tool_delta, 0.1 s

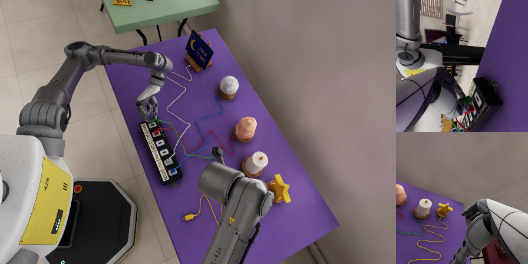R 214 696 130, 0 100 0, 100 0 0, 104, tips 9 -10 133, 25 112 135, 7 113 135, -11 113 131. L -90 946 490, 32 68 -66, 89 3 46, 4, tips 16 -36 134, 17 -64 135, 7 -49 68, -11 -47 60. Camera 1030, 11 90 42, 99 -12 0

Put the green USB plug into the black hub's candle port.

R500500500500500500500 L501500501501495501496t504470487i506531485m500501501r500500500
